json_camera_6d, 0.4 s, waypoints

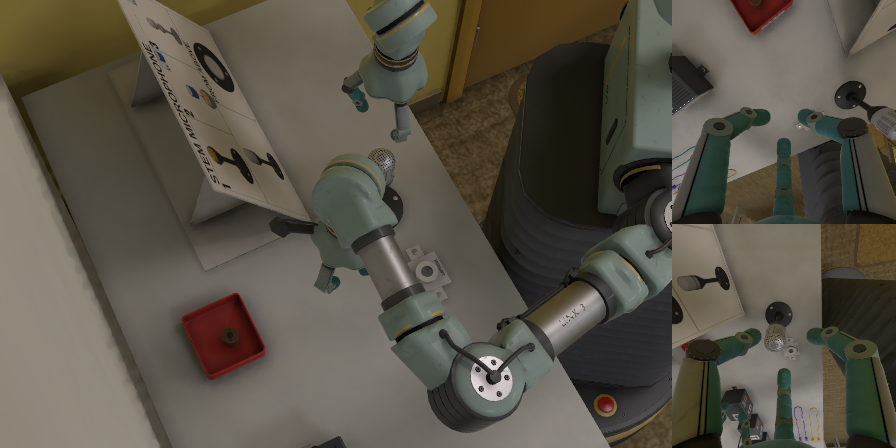R 77 -167 1647, -2 41 91, 97 22 -8, 60, tips 0 -38 147, 33 19 147, -33 19 147. L 13 59 1583, -1 42 91, -42 -83 37, 37, tips 0 27 147, 23 -13 146, -23 -13 147. Base. Camera 1687, 1 -41 -91
{"right": {"position": [0.077, -0.167, 1.647], "rotation": [0.237, -0.883, 0.406, 0.971, 0.223, -0.082], "gripper": 0.060, "thumb": [0.000, -0.038, 0.147], "index": [0.033, 0.019, 0.147], "middle": [-0.033, 0.019, 0.147]}, "left": {"position": [0.013, 0.059, 1.583], "rotation": [-0.909, 0.375, -0.183, -0.417, -0.828, 0.374], "gripper": 0.037, "thumb": [0.000, 0.027, 0.147], "index": [0.023, -0.013, 0.146], "middle": [-0.023, -0.013, 0.147]}, "base": [0.000, 0.000, 0.000]}

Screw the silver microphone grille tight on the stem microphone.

{"right": {"position": [0.077, -0.170, 1.645], "rotation": [0.237, -0.884, 0.402, 0.971, 0.222, -0.084], "gripper": 0.060, "thumb": [0.000, -0.037, 0.146], "index": [0.034, 0.018, 0.146], "middle": [-0.033, 0.019, 0.147]}, "left": {"position": [0.013, 0.060, 1.583], "rotation": [-0.909, 0.376, -0.182, -0.418, -0.828, 0.373], "gripper": 0.037, "thumb": [0.000, 0.026, 0.146], "index": [0.023, -0.014, 0.146], "middle": [-0.023, -0.013, 0.147]}, "base": [0.000, 0.000, 0.000]}
